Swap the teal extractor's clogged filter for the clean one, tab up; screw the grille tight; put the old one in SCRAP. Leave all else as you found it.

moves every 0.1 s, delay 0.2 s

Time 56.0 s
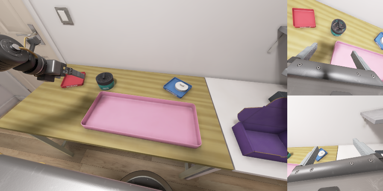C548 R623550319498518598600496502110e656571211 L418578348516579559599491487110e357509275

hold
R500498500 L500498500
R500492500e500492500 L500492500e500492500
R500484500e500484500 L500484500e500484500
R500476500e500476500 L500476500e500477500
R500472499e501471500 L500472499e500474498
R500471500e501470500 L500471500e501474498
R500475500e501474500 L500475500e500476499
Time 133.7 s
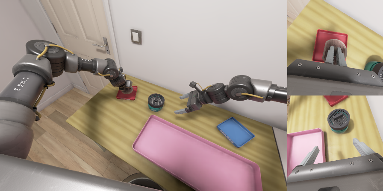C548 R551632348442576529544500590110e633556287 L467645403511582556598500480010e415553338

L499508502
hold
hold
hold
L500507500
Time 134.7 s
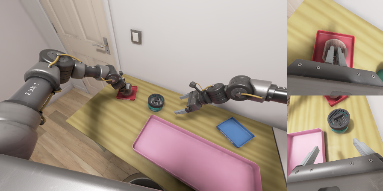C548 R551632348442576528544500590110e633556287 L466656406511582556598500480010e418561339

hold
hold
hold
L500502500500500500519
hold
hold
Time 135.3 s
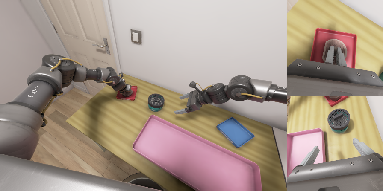C548 R551632348442576529544500590110e633556287 L466658406511582556598500480010e417564338

hold
L500498500
L500487499
L500473497500500500513
L498456491
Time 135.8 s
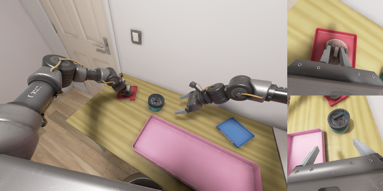C548 R551632348442576528544500590110e633556287 L466658406511582556598500480029e417563338

L497449485500500500521
L497450483
L497459485
L497476491
L499490497
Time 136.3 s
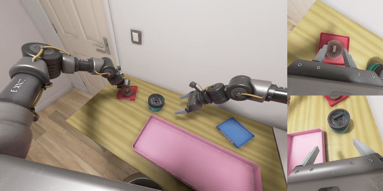C548 R551632348442576528544500590110e633556287 L466638400511582556598500480050e408549337

hold
hold
hold
hold
hold
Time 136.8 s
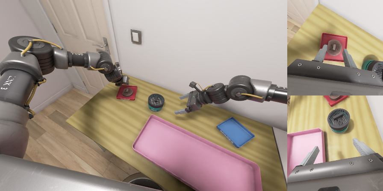C548 R551632348442576528544500590110e633556287 L465633399511582556598500480050e408547336

hold
hold
hold
hold
hold
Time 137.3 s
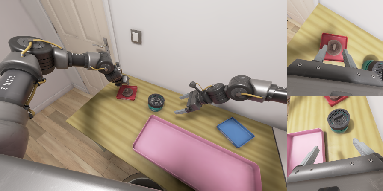C548 R551632348442576528544500590110e633556287 L465633399511582556598500480050e408547336

hold
hold
hold
hold
hold
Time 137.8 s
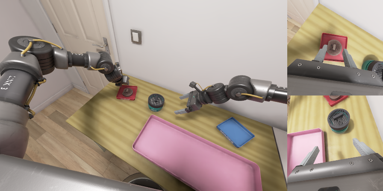C548 R551632348442576528544500590110e633556287 L465633399511582556598500480050e408547336

done
